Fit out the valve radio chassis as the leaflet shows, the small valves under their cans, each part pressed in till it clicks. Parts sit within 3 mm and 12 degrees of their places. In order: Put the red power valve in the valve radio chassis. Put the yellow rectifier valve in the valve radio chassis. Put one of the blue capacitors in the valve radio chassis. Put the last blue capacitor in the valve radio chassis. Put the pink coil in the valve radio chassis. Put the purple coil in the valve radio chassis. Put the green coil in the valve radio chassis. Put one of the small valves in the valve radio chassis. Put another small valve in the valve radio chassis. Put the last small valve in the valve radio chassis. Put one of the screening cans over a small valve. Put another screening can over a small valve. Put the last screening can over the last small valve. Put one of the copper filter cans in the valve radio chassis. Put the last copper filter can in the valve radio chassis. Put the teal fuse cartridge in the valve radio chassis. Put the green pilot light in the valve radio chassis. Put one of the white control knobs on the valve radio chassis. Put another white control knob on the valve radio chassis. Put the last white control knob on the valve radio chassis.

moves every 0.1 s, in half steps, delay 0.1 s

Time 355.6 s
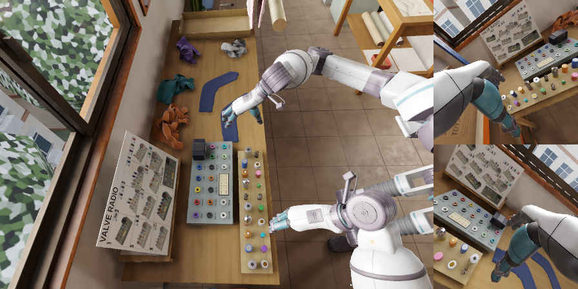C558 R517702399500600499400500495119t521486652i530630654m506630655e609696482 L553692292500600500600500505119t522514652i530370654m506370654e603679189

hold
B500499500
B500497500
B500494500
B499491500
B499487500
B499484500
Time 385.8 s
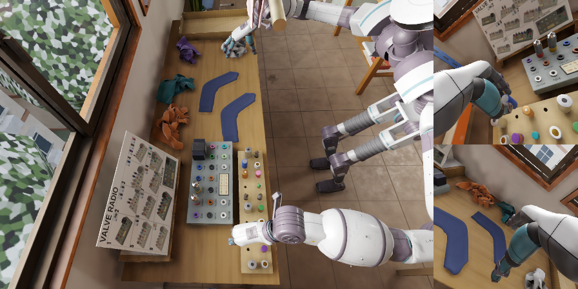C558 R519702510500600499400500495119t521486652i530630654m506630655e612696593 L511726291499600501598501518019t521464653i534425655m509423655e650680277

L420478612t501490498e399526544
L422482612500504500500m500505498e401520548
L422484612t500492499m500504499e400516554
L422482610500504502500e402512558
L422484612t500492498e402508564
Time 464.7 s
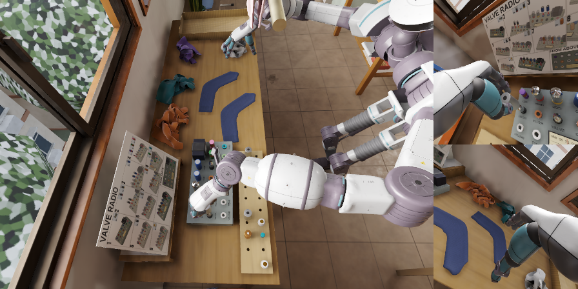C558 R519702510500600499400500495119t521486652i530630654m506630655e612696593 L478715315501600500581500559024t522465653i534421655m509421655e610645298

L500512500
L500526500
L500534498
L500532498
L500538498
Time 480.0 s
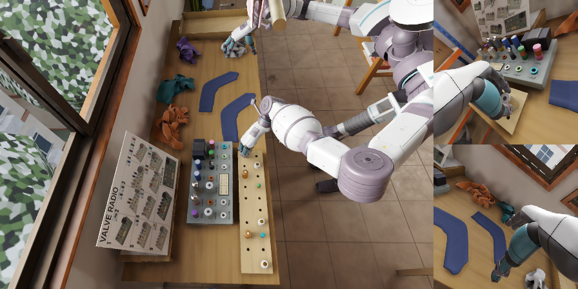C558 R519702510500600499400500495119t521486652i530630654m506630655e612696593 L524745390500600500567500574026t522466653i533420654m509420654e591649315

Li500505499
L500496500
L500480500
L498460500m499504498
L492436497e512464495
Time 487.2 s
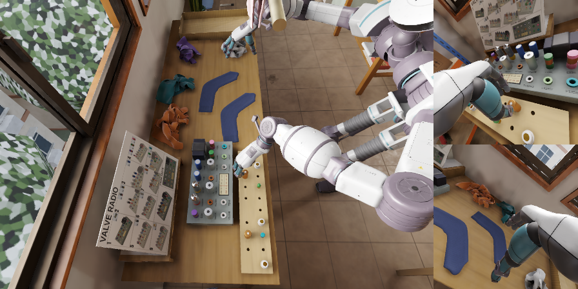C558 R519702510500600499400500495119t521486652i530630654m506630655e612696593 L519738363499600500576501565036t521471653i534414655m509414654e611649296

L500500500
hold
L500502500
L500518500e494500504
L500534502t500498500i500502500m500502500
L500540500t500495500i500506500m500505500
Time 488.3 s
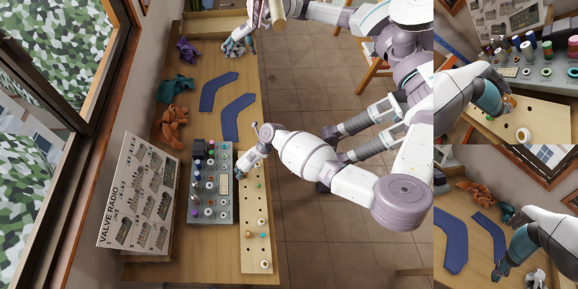C558 R519702510500600499400500495119t521486652i530630654m506630655e612696593 L519748363500600500576500565020t521463654i534423655m509422655e609653297

Lt501492497i499505498m500505497
Lt501488497i499506498m499506497
hold
L500500500t501488497
L500496500
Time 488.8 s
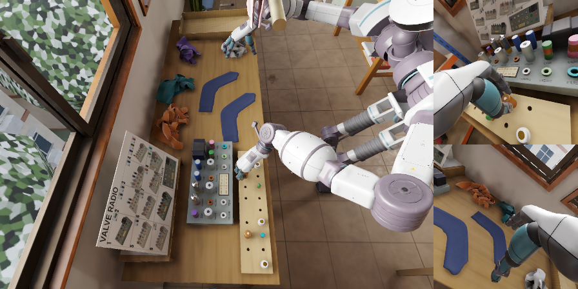C558 R519702510500600499400500495119t521486652i530630654m506630655e612696593 L519748363500600500576500565019t521463653i534424655m509423654e609653297

L500482500i499506498
L500464500e506482500
L498444500e510468497
L492428499
L468420496
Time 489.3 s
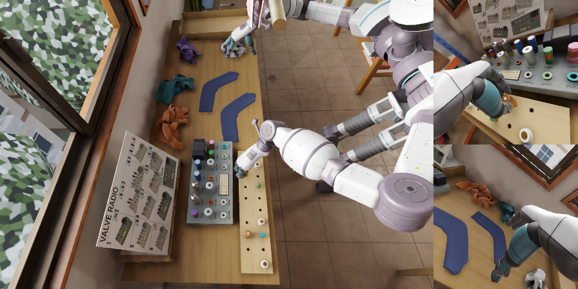C558 R519702510500600499400500495119t521486652i530630654m506630655e612696593 L519743363500600500576500565019t521462653i534424654m508423654e611650296

L439422493
L413438490e470474528
L397458488e457480539
L391476486500502500500e451490544
L395490486e453496544
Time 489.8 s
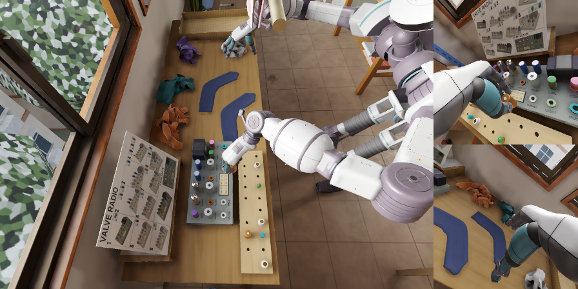C558 R519702510500600499400500495119t521486652i530630654m506630655e612696593 L502724361500600500576500565018t521462653i534424654m508423654e606643302

L409500487
L427510489
L451520494
L472524496
L490518497
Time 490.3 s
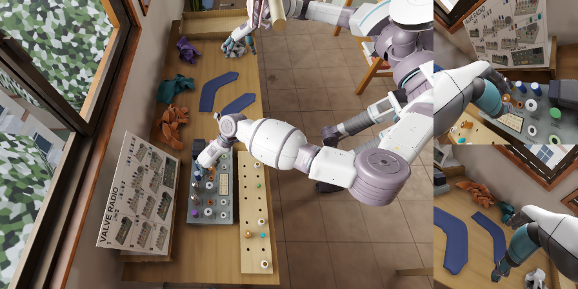C558 R519702510500600499400500495119t521486652i530630654m506630655e612696593 L480724358501600500577499564018t521462653i534424654m508423654e595645312

L498506498
hold
hold
L498520500e498502502
L498538500
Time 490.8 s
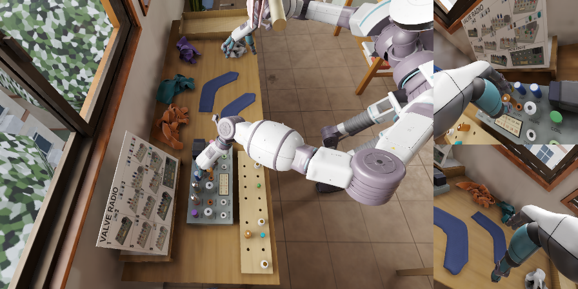C558 R519702510500600499400500495119t521486652i530630654m506630655e612696593 L479726357500600500577500564018t521462653i534424654m508423654e594646312

L498544500502500500500
L500536500
L500526500
L502518500
L500512500
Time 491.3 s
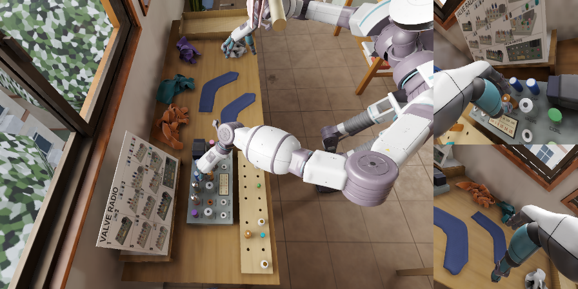C558 R519702510500600499400500495119t521486652i530630654m506630655e612696593 L479736358500600501577499564018t521462653i534424654m508423654e593650313

L500508500
hold
L500502500
hold
hold
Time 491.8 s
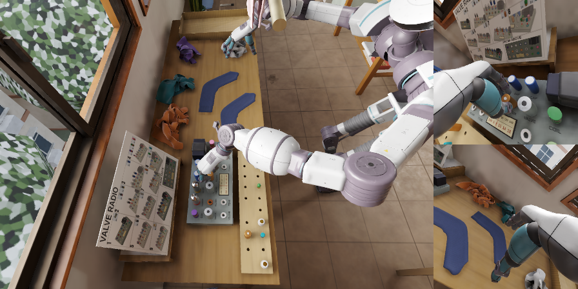C558 R519702510500600499400500495119t521486652i530630654m506630655e612696593 L479738358500600501577499564018t521462653i534424654m508423654e593651313

L500508500t501486496i499508497m500506498
L500518500t503476492i498513496m500511496e498502502
L500524500t504469489i497516495m500514495e492504507
L500530500i497516495
L500530500i497515495m499515494
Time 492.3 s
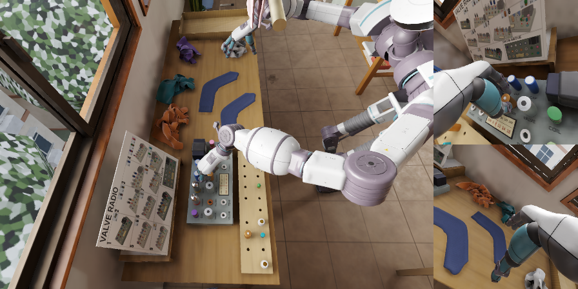C558 R519702510500600499400500495119t521486652i530630654m506630655e612696593 L479738358500600501577500564017t521461652i534424654m509423654e592651313

Lt504470489
L500520500
L500510500t504472490m500514494
L500502500t504475491i498513495m500513495
L500496500t503477493i498512496m500511496
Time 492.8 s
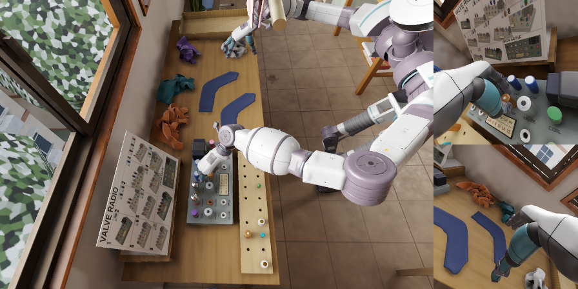C558 R519702510500600499400500495119t521486652i530630654m506630655e612696593 L479738358500600501577500564017t520461652i534424654m508423654e592651313

Lt503479493i498511496
L500496502t503480494i498510497m500510496
Lt503482494i498509497m500509496
Lt502483495
Lt502487497i499507498m500507498
L500500502t500496499i500502499m500502499
L500502502t500500499i500499500m500499500
Lt500501500
Li500499500m500499500
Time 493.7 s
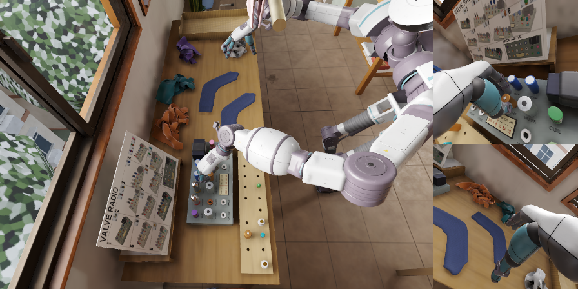C558 R519702510500600499400500495119t521486652i530630654m506630655e611696593 L479738357500600501577499564020t521463652i534422655m509422654e593651313

Lt500501500
L500498500t500503500i500497500m500497500
L502478498t501506500i500493500m500494500
L505456492t501505500m500494499e513476491
L518444473i500496500m500496500e528470476
L534448447m500499500e545474458
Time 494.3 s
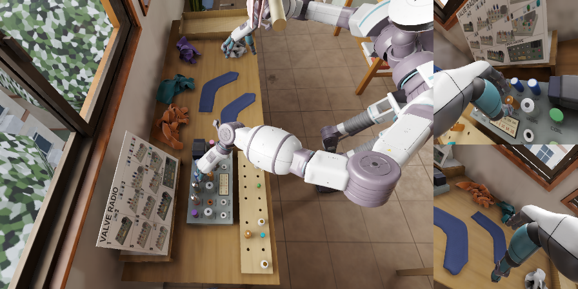C558 R519702510500600499400500495119t521486652i530630654m506630655e612696593 L479732356500600501577499564033t521469653i534415655m509415654e594649312

L550466418t500501500i500499500m500499500e566488439
L563488399e581502428
L570508388e591512425
L570514386500498500500e591516431
L570516388e594518437
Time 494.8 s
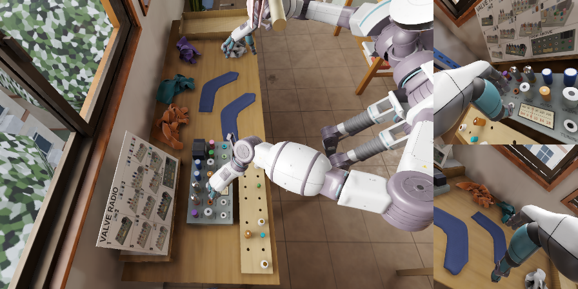C558 R519702510500600499400500495119t521486652i530630654m506630655e612696594 L494727333500600501577500564035t521470653i534414655m509414654e612647296

L570518390e592524443
L568520391e592526449
L564520395e591526455
L557528409e576526466
L545530426498500500500e560522475
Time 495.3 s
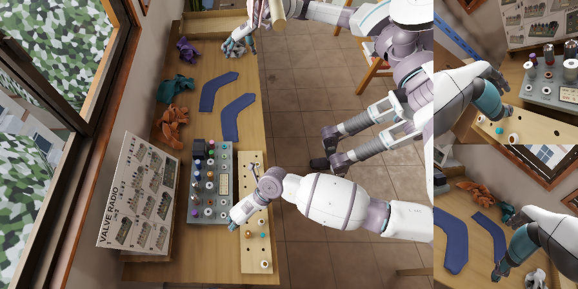C558 R519702510500600499400500495119t521486652i530630654m506630655e612696594 L511732307500600501576500565035t521470653i534414655m509414654e637653281

L530534452e537520485
L516532473e519514493
L505520490e506506498
L502510496
hold
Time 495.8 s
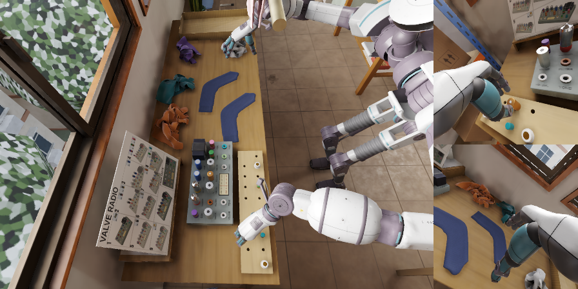C558 R519702510500600499400500495119t521486652i530630654m506630655e612696593 L518739295500600500576500565035t521470653i534414655m509414654e646657278

hold
L500516500
L500534500t500500501i500502500m500501501
L500542500t500496501i500505500m500504501
L500536502t500492500i500509500m500508500
L500522500t500489500i500511500m500510500
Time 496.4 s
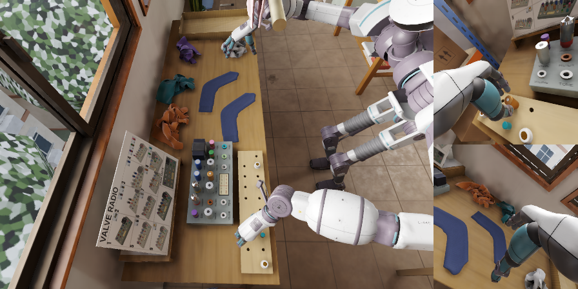C558 R519702510500600499400500495119t521486652i530630654m506630655e612696593 L518745295500600500576500565033t521469653i534416655m509415655e645659278

L500508500500500500500t500490500i500506500m500506500
Lt500501500i499501500m500501500
Lt501497498i499502498m500502498
Lt501493497i499505498m500504497
Lt501488496i499506498m500505497
